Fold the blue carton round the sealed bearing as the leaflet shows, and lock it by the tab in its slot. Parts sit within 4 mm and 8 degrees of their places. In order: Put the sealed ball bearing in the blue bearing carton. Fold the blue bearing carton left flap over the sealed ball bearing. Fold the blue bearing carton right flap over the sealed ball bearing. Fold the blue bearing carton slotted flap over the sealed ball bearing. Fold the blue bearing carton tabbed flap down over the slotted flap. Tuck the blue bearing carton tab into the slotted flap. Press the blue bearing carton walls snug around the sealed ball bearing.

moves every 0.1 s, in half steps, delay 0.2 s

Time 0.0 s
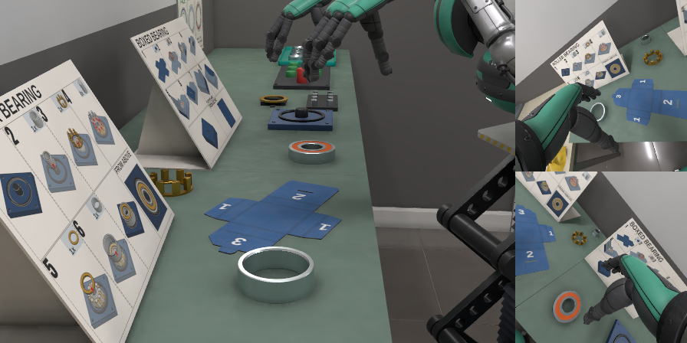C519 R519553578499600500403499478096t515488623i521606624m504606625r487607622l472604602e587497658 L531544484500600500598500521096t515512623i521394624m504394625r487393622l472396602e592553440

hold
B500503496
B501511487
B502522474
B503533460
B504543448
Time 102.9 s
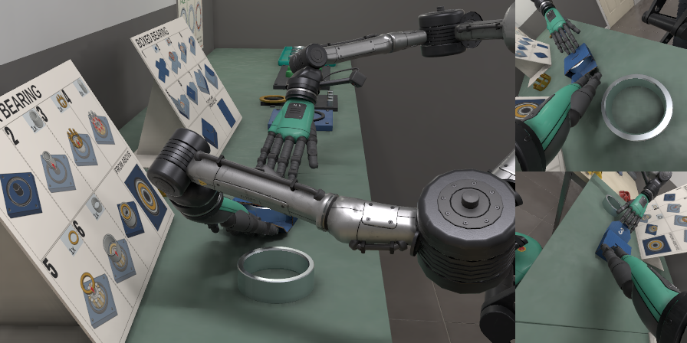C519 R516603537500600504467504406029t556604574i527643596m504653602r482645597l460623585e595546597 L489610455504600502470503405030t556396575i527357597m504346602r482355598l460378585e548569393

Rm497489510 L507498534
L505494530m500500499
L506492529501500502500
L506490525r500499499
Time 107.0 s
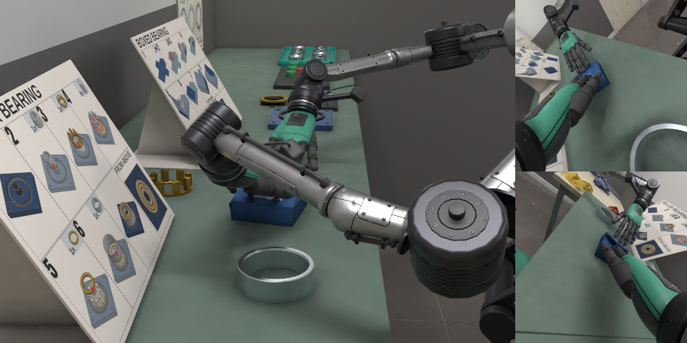C519 R516608535494598483468482407028t556604574i527643596m504650605r482645597l460623585e600554599 L494604474502600507470507405031t556396575i527357597m505345598r482355597l460378585e547573398

R492508476m499496504 Lm498503505
R495508484
R498508489m500497503
R498510489m500498502 Lm498504505
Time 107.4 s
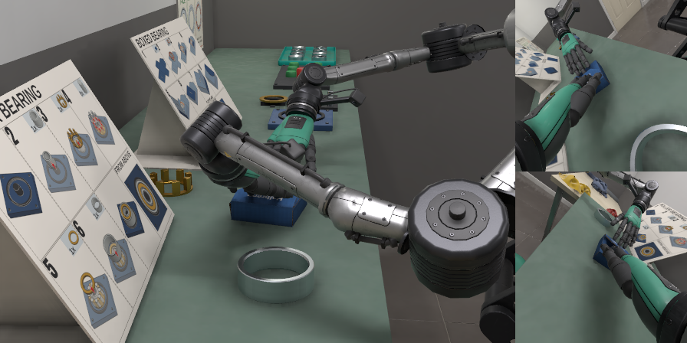C519 R514608532494598483468482407028t556604574i527643596m503650605r482645597l460623585e598554597 L494604474502600507470507405031t556396575i527357597m505345599r482355597l460378585e547573398

R496510490m501498502 Lm498504505
R497508492505500497500m501498502 Lm498504506
R499506491m501499501 Lm498502504
Lm498504505
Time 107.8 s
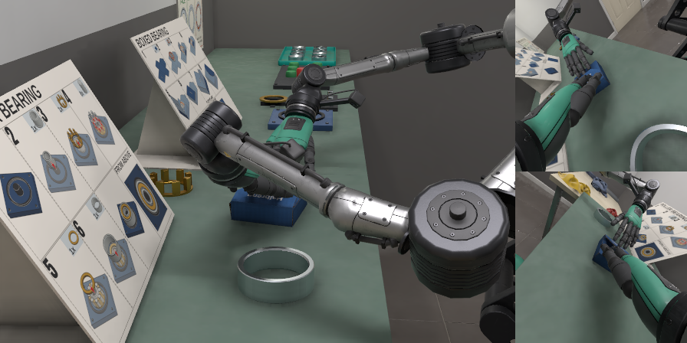C519 R514608531493598483467482407028t556604574i527643596m504651605r482645597l460623585e597554597 L495603474502600508470508405031t556396575i527357597m505346600r482355597l460378585e547573398

R501504497 L498510501497500499500m498503503
R503500508m501500500 L499514503499500498500
R505500516m501500500 L499514503503498498500m499503504
R506502522m501500501 L502512503506498499500m499504505
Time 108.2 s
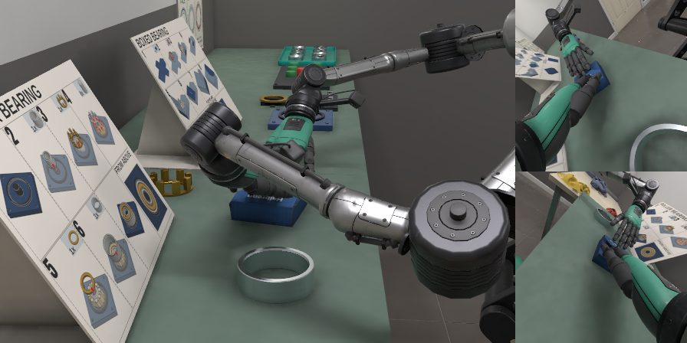C519 R514608531494598483467482407028t556604574i527643596m504652604r482645597l460623585e597554597 L494604474502600508470509405030t556396575i527357597m504346601r482355597l460378585e547573398

R506504517 L502508503m499503504
R503506512m500498502 L500506504502500499500m498506506
R501506506m500498502 Lm499504503
Rm500498502 L500504500497500499500m499506505
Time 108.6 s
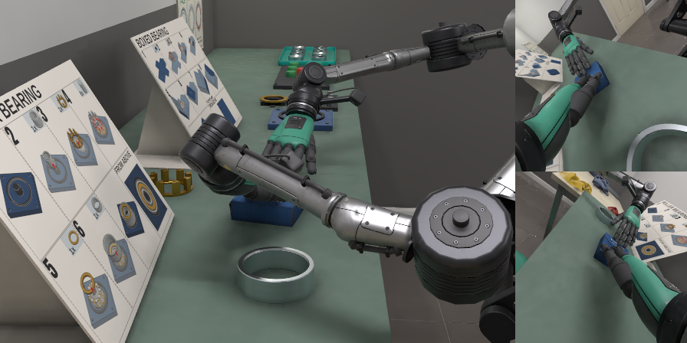C519 R515608534495599485468484407030t556604574i527643596m505655601r482645597l460623585e598554598 L495606475503599513470514405030t556396575i527357597m504347603r482355597l460378585e548574398

L500504500m499502502
Rm500497504 Lm499503503
R500502500m500496504 Lm499503503
Rm500497504 L500506500m499502503
Rm500496504 L501512502502500499500m499503503
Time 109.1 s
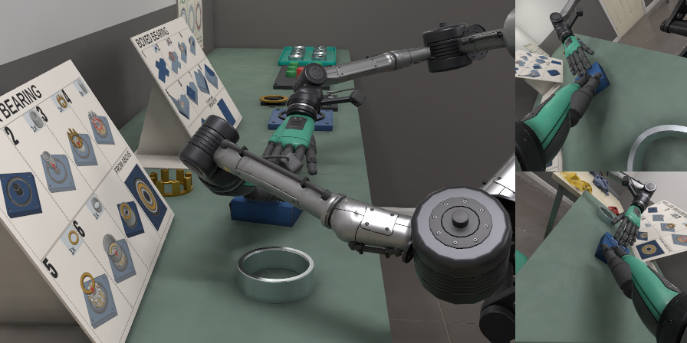C519 R515609534495599485467484407030t556604574i527643596m505655600r482645597l460623585e599554598 L495606475504599513470514406029t556396575i527357597m504348603r482355597l460378585e548574398

Rm500495505 L500518504508500497500m499502503
Rm500494506 L503522508510500496500
L503522508507500496500
L503518508m499502502
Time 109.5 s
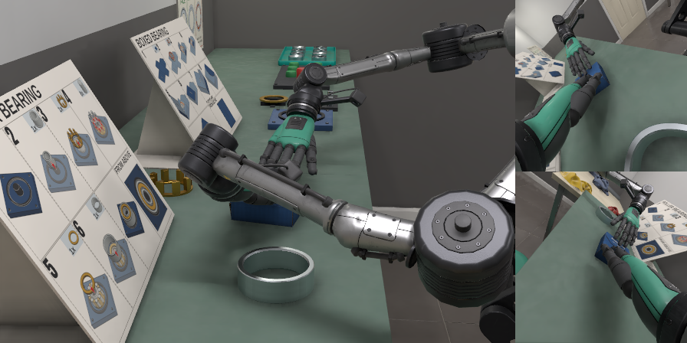C519 R515609534495599485467484407030t556604574i527643596m505655600r482645597l460623585e599554598 L495608476505598519471520407031t556396575i527357597m504346601r482355597l460378585e549576399

L503514508
Rm500494506 L503512505
Lm500505505
Rm500494507 Lm500506506r500501501
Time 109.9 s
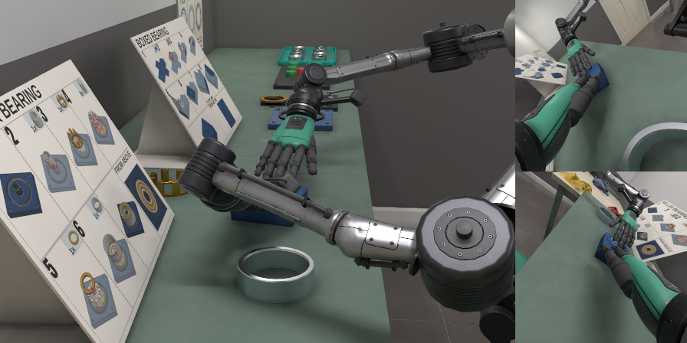C519 R515608534495599485467484407030t556604574i527643596m504654600r482645597l460623585e599554598 L495610477506597523471523407031t556396575i527356596m503345599r482354596l460378585e550577399

Li500501501
Rm500494507
L501508502489500502500r500501502
Rm500493507 L500506500485500502500i500501501m501506506
L501506502483500503500i500501502m501506507r500501501
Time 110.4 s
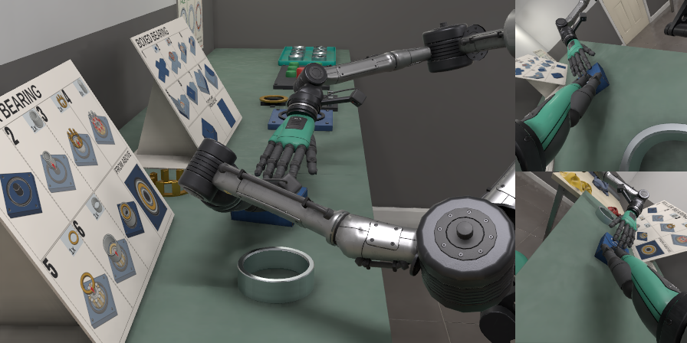C519 R515608534495599484468484407030t556604574i527643596m504654601r482645597l460623585e599554598 L495609477506597521471522407031t556396575i527356596m504345599r482354596l460378585e550577399

Rm500493507 Lm501508509r500504504
Rm500493508 L501512502m501509510r500505505
Lm500506508r500501501
Li500502502m500507508r500501499
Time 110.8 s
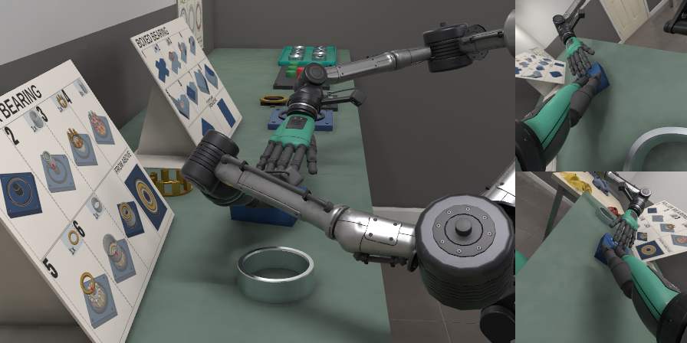C519 R515608534494599484468483407029t556604574i527643596m504654601r482645597l460623585e599554598 L495608477505598519471520406030t556396575i527356597m504346601r483356599l460378585e549577399

L500512500
L499500498i500501501m501507508r500503502e491488496
L500486496r500501500
L498474489488500503500m500507508r499499498
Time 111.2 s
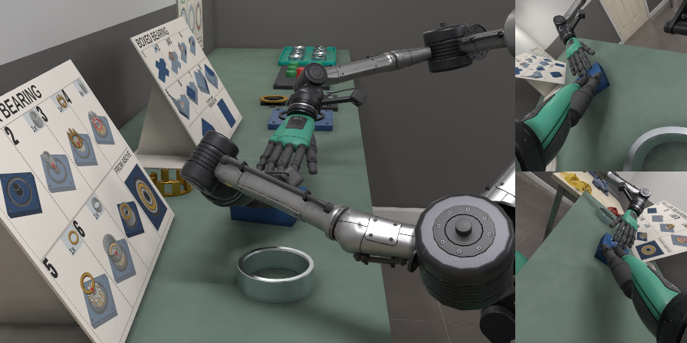C519 R515608534494599484468483407029t556604574i527643596m504654602r482645597l460623585e599554598 L495608476505598519471519406030t556396575i527357598m504346602r483357598l460378585e549576399

Rm500493508 L494464483488500503500i500499499m500505506r500499500
L492458476486500504500m500505505r500501502
Rm500493507 L492458476488500503500m500499498r500501502
Rm500494506 L495474484m500497496r500499499
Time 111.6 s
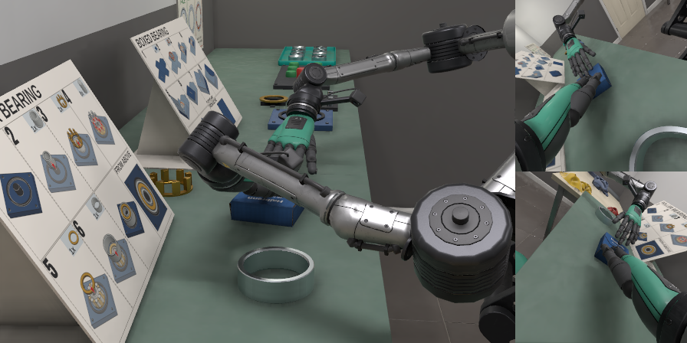C519 R515608534494599484468483407029t556604574i527643596m505654602r482645597l460623585e599554598 L494602473503599512471513405027t556396575i527356597m505352609r482356598l460378585e547572397

Lm500494494
Rm500493507 Lm500496495r500499499
hold
Lm500498497
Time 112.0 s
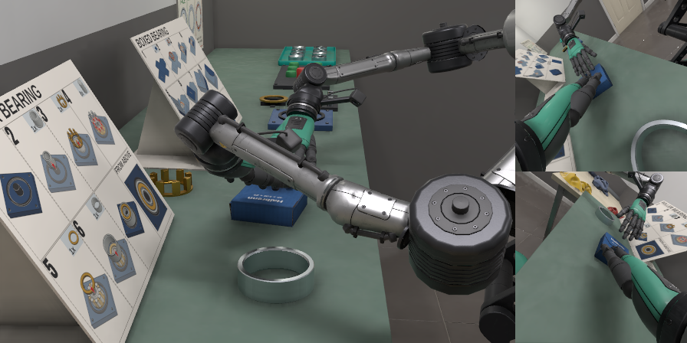C519 R515608534494599484468483407029t556604574i527643596m505654601r482645597l460623585e599554598 L494599471503600509470509405030t556396575i527356597m505348604r482355597l460378585e546571396

Rm499492508 Lm500497496
L501498502m500497497
Lm500497497
L501498502
Lm500498497
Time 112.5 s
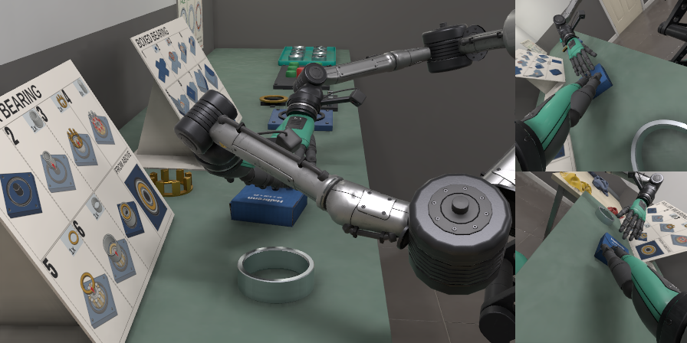C519 R515608534494599484468483407029t556604574i527643596m504653602r482645597l460623585e599554598 L494599471503600509470509405030t556396575i527356597m505347603r482355597l460378585e546571396

hold
hold
R500492504506500499500 L498494489498500501500m500499498
R504478510510500496500 L498486478
R509458523511502495500e505462511 L495474461497500499500m500499498
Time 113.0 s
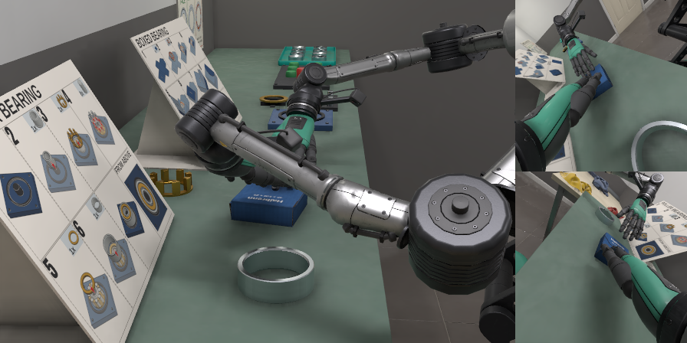C519 R515608534495599485468484407029t556604574i527643596m504653602r482645597l460623585e599554598 L494598471503600509470509405030t556396575i527356597m505348604r482355597l460378585e546570396

R516444537511502495500m500495505 L496468451497500499500m500497497
R525434555511500495500m500503498 L494464445
R532434567511500495500m500506494 L496466444497500499500
R535434575510500496500m500506494 L493464443
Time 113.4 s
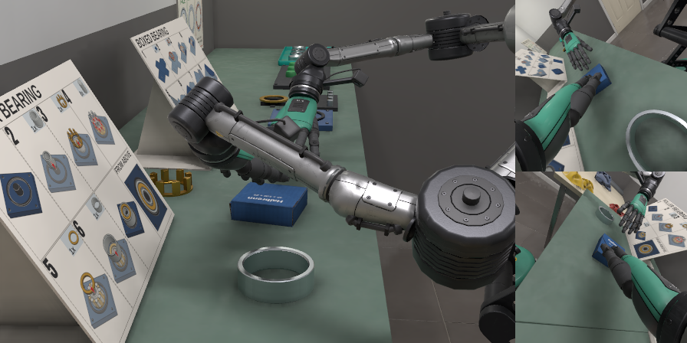C519 R519596543498600493467493406027t556604574i527643596m504649607r482645597l460623585e602547602 L493591460502600507470508405030t556396575i527356597m505347603r482355597l460378585e548566392

R534436573510500496500 L492464446496500500500m500498497
R528448560508498497500m501502498e532470518 L494472457
R522460543505498497500 L496478467
R512478523 L498490482m500499498
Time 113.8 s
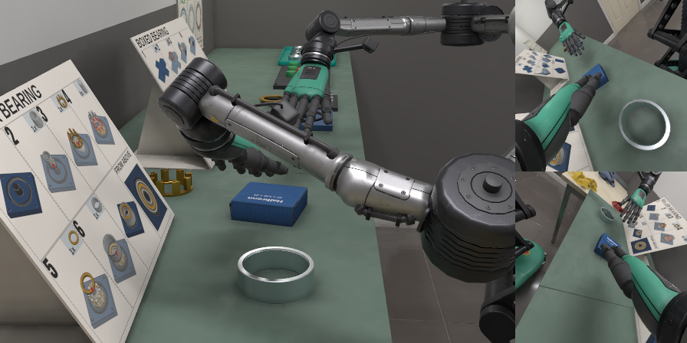C519 R526585557499600499467499406029t556604574i527643596m504653602r482645597l460623585e610541606 L491585451502600506470506405029t556396575i527356597m505348604r482355597l460378585e549562388

Lm500498497
hold
Lm500497496
hold
